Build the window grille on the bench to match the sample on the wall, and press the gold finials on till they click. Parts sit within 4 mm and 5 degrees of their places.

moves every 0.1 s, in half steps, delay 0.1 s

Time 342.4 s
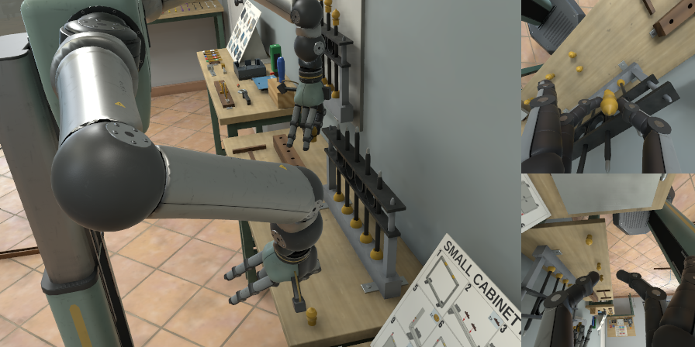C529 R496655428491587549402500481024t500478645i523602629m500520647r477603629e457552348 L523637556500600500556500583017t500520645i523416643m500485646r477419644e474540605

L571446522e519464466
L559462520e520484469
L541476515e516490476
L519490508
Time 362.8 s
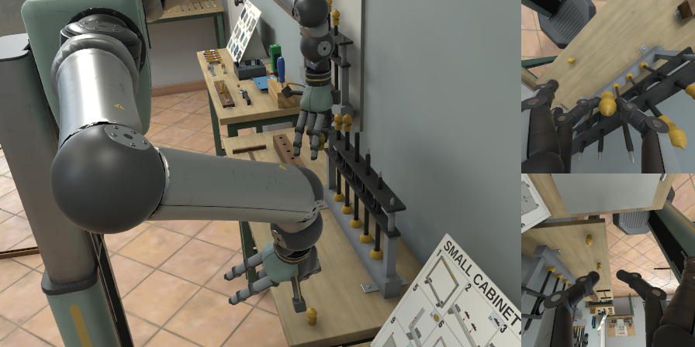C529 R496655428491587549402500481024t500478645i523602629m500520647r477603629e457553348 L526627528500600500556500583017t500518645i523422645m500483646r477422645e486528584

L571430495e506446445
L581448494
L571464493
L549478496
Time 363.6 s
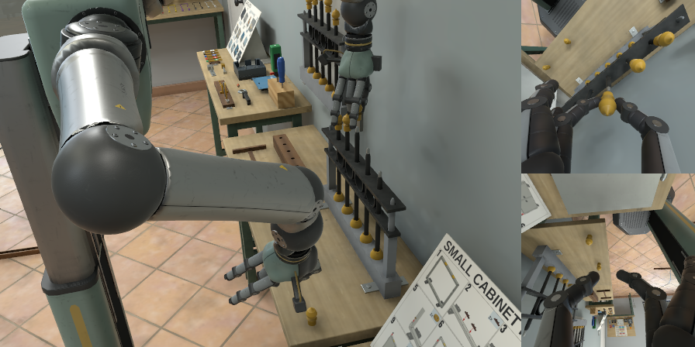C529 R496655428491587549402500481024t500478645i523602629m500520647r477603629e457553348 L546614526500600500556500583017t500518645i523422645m500483646r477422645e489520570

hold
hold
L497500501
hold
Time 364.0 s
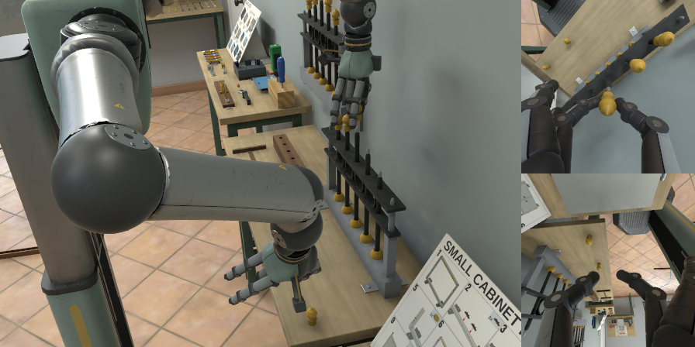C529 R496655428491587549402500481024t500478645i523602629m500520647r477603629e457553348 L546614526500600500556500583017t500518645i523422645m500483646r477422645e489520570

L495500503
hold
hold
hold
L499508502t500483493i500497499m500526488r500497498
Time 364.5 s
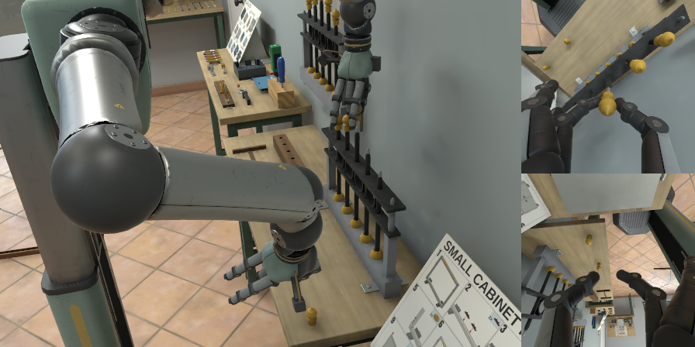C529 R496655428491587549402500481024t500478645i523602629m500520647r477603629e457553348 L546614526500600500556500583017t500518645i523422645m500483646r477422645e489520570

L499516502t500473487i500496498m500539477r500496498
L499518504t500470483i500498499m500544471r500498499
L497514503i500501500r500501500
L497510503i500502501r500502501
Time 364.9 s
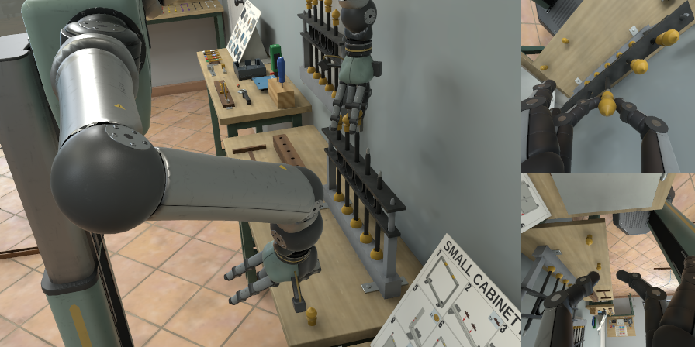C529 R496655428491587549402500481024t500478645i523602629m500520647r477603629e457553348 L546617526500600500556500583015t500516644i523419644m500483646r477419644e489522570

L497510503i500502501r500502501
L497510501t500472484
L497508501
L497504501
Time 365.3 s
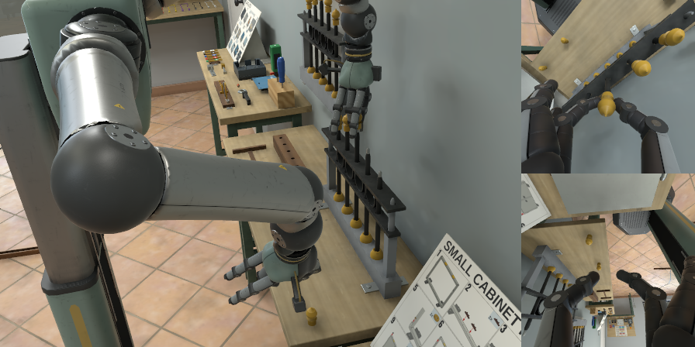C529 R496655428491587549402500481024t500478645i523602629m500520647r477603629e457553348 L546620526500600500556500583014t500515644i523421645m500483646r477422645e490523570

hold
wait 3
L495498503
hold
L495496503
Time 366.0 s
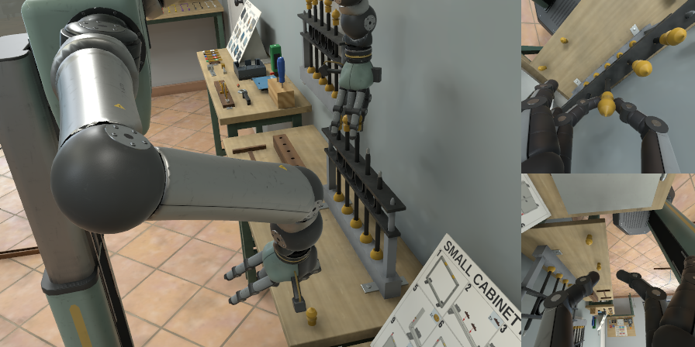C529 R496655428491587549402500481024t500478645i523602629m500520647r477603629e457553348 L546620526500600500556500583014t500515644i523421645m500483646r477422645e490524570

hold
hold
hold
L497506501
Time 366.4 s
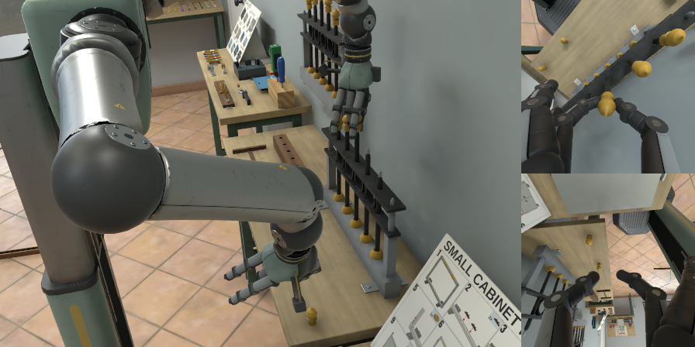C529 R496655428491587549402500481024t500478645i523602629m500520647r477603629e457553348 L546620526500600500556500583014t500515644i523421645m500483646r477422645e490524570

L497514501
L495518503
L495518503
L495516503
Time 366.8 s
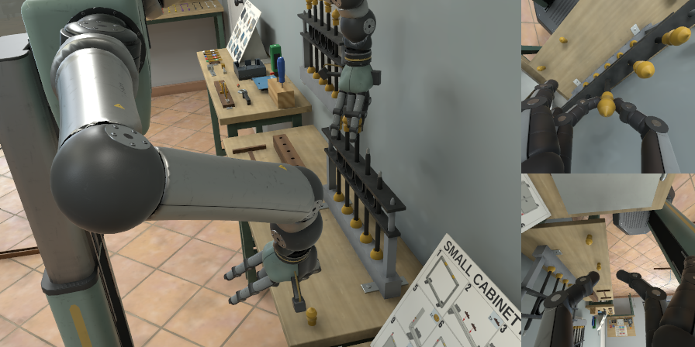C529 R496655428491587549402500481024t500478645i523602629m500520647r477603629e457553348 L546622526501600500556500583014t500515644i523422645m500483646r477422645e490525570

hold
hold
L495506503t500479490m500535481
L495498503t500493497m500514495
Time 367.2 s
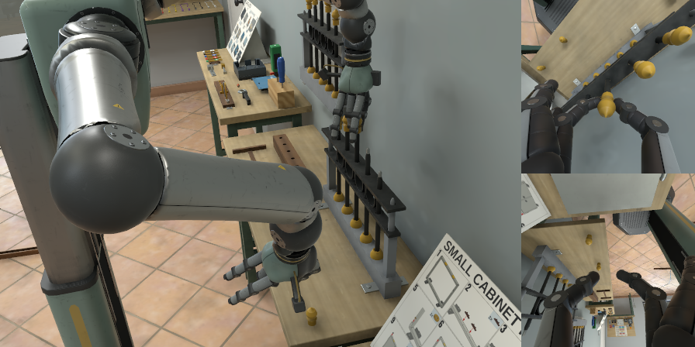C529 R496655428491587549402500481024t500478645i523602629m500520647r477603629e457553348 L546622526501600500556500583014t500515643i523422645m500483646r477422645e490525570

L495498503t500501500m500501500
Lm500499500
hold
L495494503t500500499m500499500
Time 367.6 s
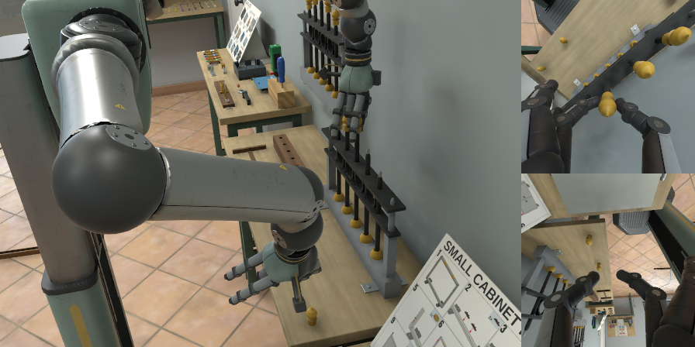C529 R496655428491587549402500481024t500478645i523602629m500520647r477603629e457553348 L546622526500600500556500583019t500518644i523422645m500481646r477422645e490525570

L495478503t500502500m500498500
L491458501t500507500i500492496m500493500r500492496
L470448495t500510501i500486492m500492500r500484491
L444452491t500509501i500486492m500494500r500483490e481464521
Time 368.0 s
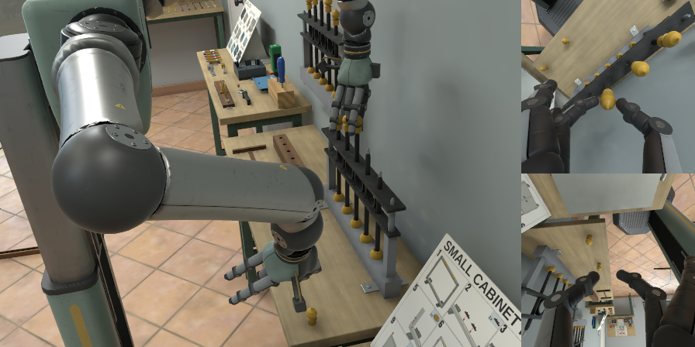C529 R496655428491587549402500481024t500478645i523602629m500520647r477603629e457553348 L545617526500600500556500583027t500522644i523418643m500477646r477418643e489523571

L422480488t500505501i500487491m500498500r500485490
L412510481i500489492r500490492
L425550477i500491493r500493494
L448580473
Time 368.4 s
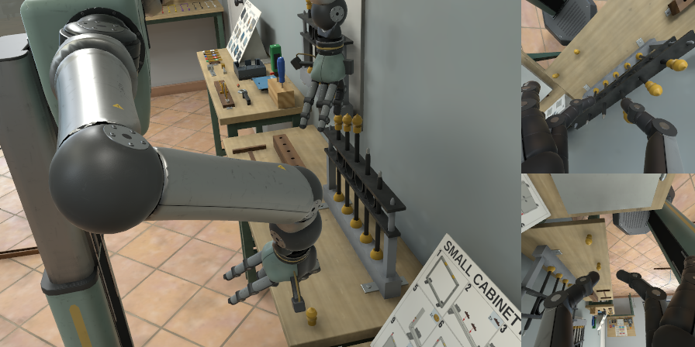C529 R496655428491587549402500481024t500478645i523602629m500520647r477603629e457553348 L528615522501600500556499583037t500528645i523402633m500473646r477401632e485518578

L461594471i500497497
L463592470e522550475
L459592471
L460592473i500499499
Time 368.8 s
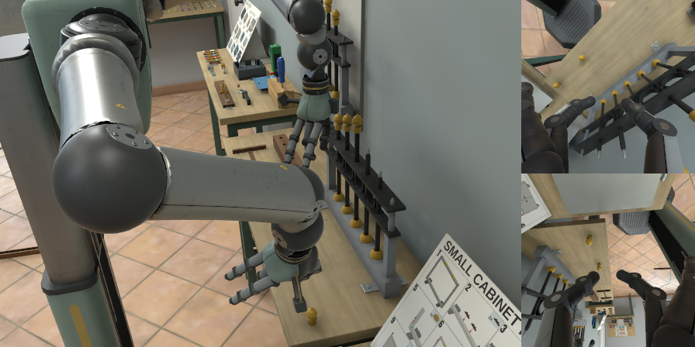C529 R496655428490587549402500481024t500478645i523602629m500520647r477603629e457553348 L520635515500600501556500583037t500528645i523398629m500474646r477398630e490529575

L460592473i500499500
L460592473
L463594472
L461594471e510568461
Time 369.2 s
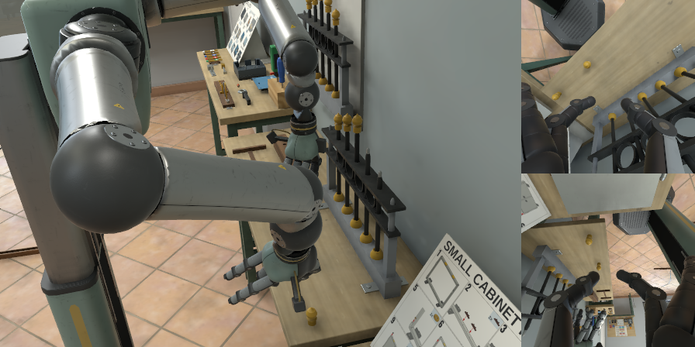C529 R496655428491587549402500481024t500478645i523602629m500520647r477603629e457553348 L511656509500600500556500583037t500528645i523397628m500474646r477398630e493543570

L461592471e505562462
L461592471
L461592471
L460590473
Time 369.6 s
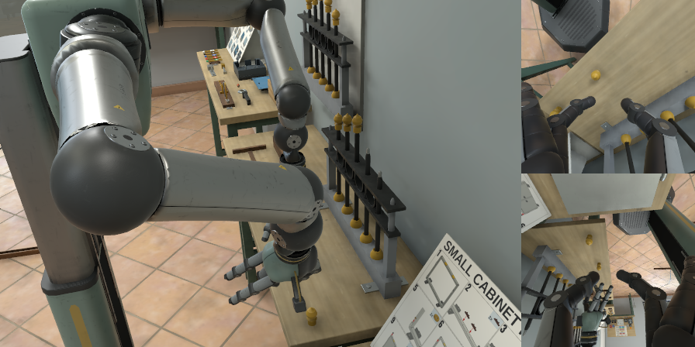C529 R496655428491587549402500481024t500478645i523602629m500520647r477603629e457553348 L503677502500600500556500583037t500528645i523397629m500474646r477398630e495558561

L469570478
L479546487
L489522495
hold
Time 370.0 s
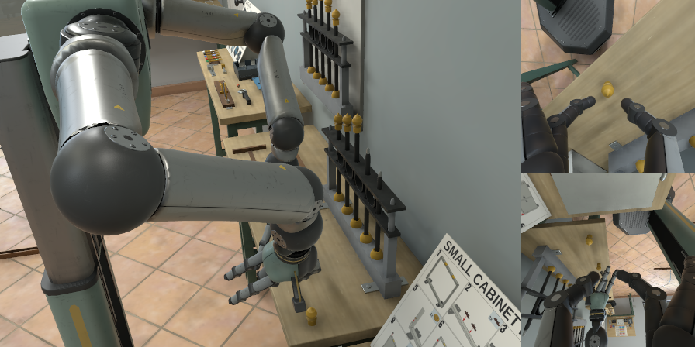C529 R496655428491587549402500481024t500478645i523602629m500520647r477603629e457553348 L498691497500600500556500583037t500528645i523397629m500474646r477398630e493571555

hold
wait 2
L499500502
hold
hold
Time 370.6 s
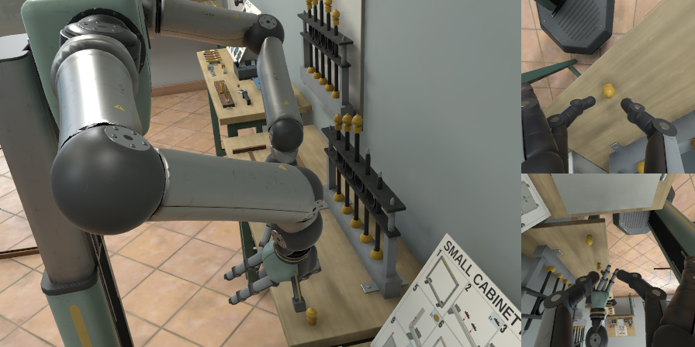C529 R496655428491587549402500481024t500478645i523602629m500520647r477603629e457553348 L498691497500600500556500583037t500528645i523397629m500474646r477398630e493572554

hold
L498514499t500496500m500503500
L500532500t500495500m500505500
L498542499t500495500
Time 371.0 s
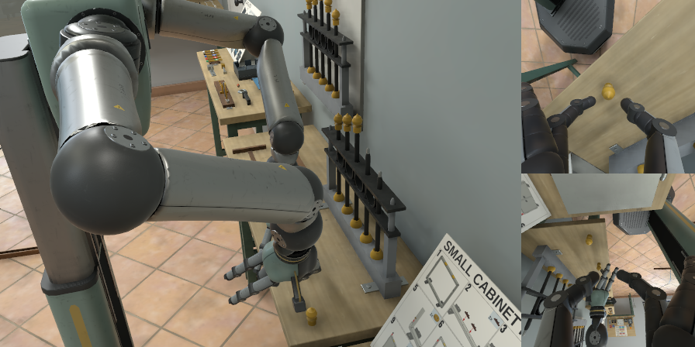C529 R496655428491587549402500481024t500478645i523602629m500520647r477603629e457553348 L498694497500600500556500583034t500527645i523397629m500475646r477398629e493573554

L497540501t500495500m500505500e484542497
L499530504t500495500m500505500
L499520504t500495500m500505500
L497508501t500495500m500505500
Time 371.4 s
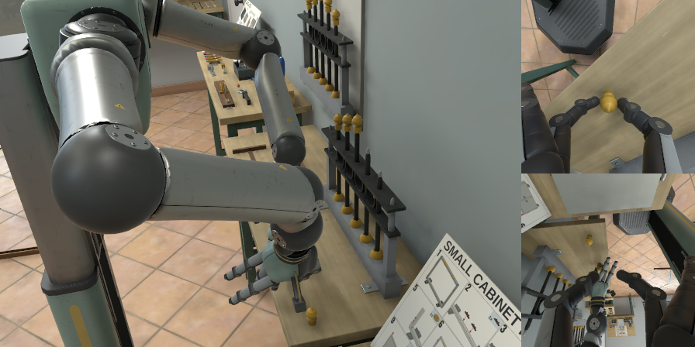C529 R496655428491587549402500481024t500478645i523602629m500520647r477603629e457552348 L498702497500600500556500583023t500522645i523397629m500480646r477398630e490580553

Lt500495500m500505500
Lt500498499m500502499
Lt500495498i500502501m500507497r500502502
Lt500492497i500505504m500513495r500505504
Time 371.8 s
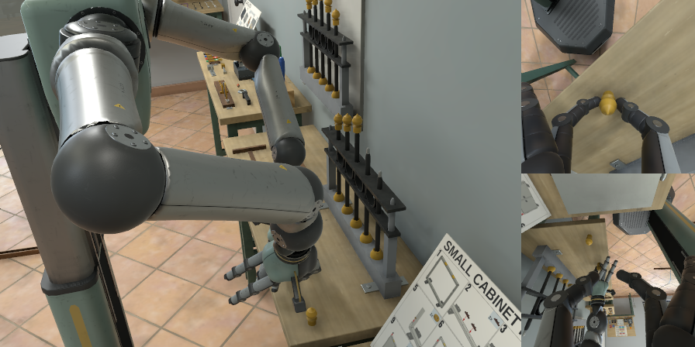C529 R496655428491587549402500481024t500478645i523602629m500520647r477603629e457553348 L498703497500600500556500583019t500519645i523397629m500482647r477398629e490581553

Lt500491496i500506505m500515494r500506505
Lt500491497i500506505r500506505
Li500506505r500506505
Lt500491497i500506505r500507505
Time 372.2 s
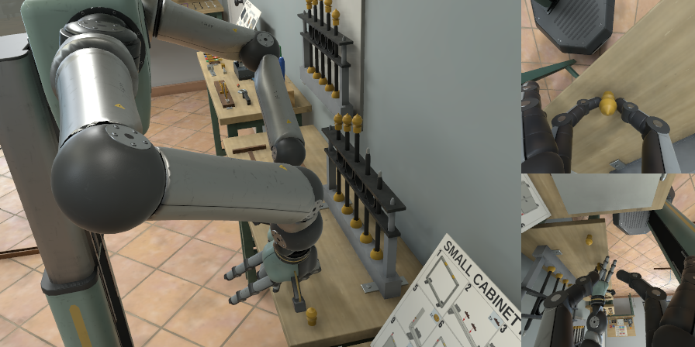C529 R496655428491587549402500481024t500478645i523602629m500520647r477603629e457553348 L498703497500600500556500583017t500518645i523404635m500483646r477404635e490581553

Li500507505r500507504
Li500507504r500507504
Li500503502r500507504
L497496501i500504502r500507504
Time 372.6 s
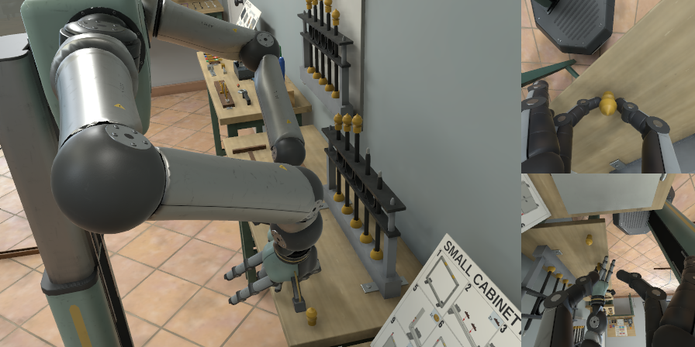C529 R496655428491587549402500481024t500478645i523602629m500520647r477603629e457553348 L498703497500600500556500583017t500518645i523412640m500483646r477412640e490581553

L497478501i500505503r500507504
L501454503i500504502r500507503
L511430504i500504502
L521416507
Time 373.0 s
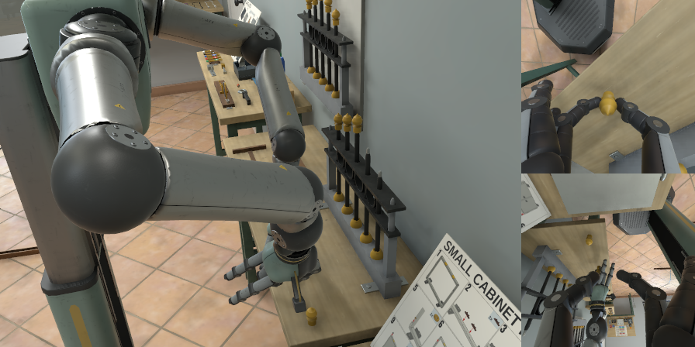C529 R496655428491587549402500481024t500478645i523602629m500520647r477603629e457552348 L499696497500600500556500583017t500518645i523416643m500483646r477421644e491578554

L532406510i500503501r500501501
L541404511e514432515
L543404511i500503501e512426516
L541404511i500503501
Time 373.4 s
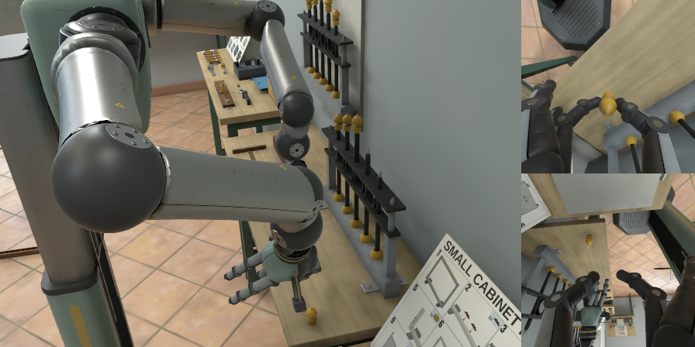C529 R496655428491587549402500481024t500478645i523602629m500520647r477603629e457552348 L507676499500600500556500583017t500518645i523420644m500483646r477422645e494565559

L541402511
L540404512
L542402513
L542404513
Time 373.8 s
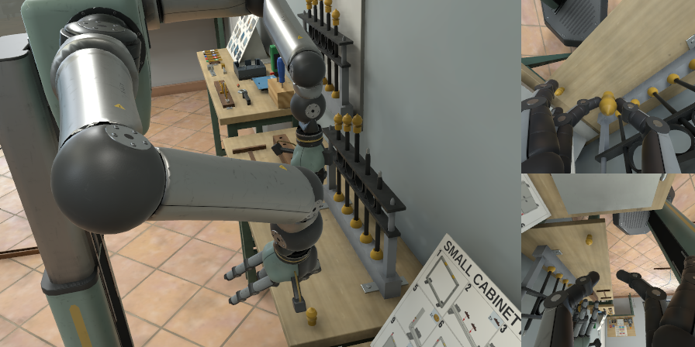C529 R496655428491587549402500481024t500478645i523602629m500520647r477603629e457553348 L516654501500600500556500583017t500518645i523422645m500483646r477422645e495550563

L543404511e496434499
L545404512e493418489
L555412513e493428483
L566422516e494448479
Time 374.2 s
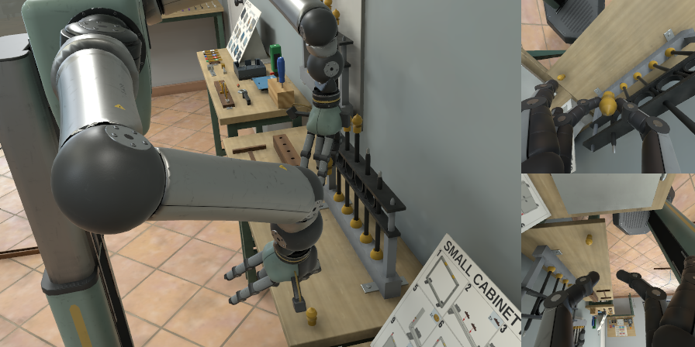C529 R496655428491587549402500481024t500478645i523602629m500520647r477603629e457553348 L527634504500600500556500583017t500518645i523422645m500483646r477422645e494535564

L578440520e497466470
L584456520
L572466516
L548478513
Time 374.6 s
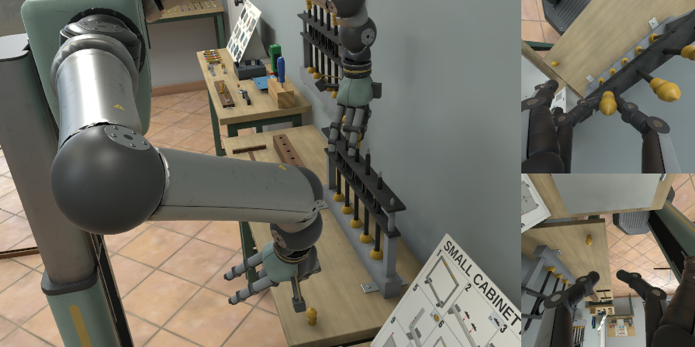C529 R496655428491587549402500481024t500478645i523602629m500520647r477603629e457553348 L544622508500600500556500583017t500518645i523422645m500483646r477422645e493526558

L520490508
L503496505
hold
hold
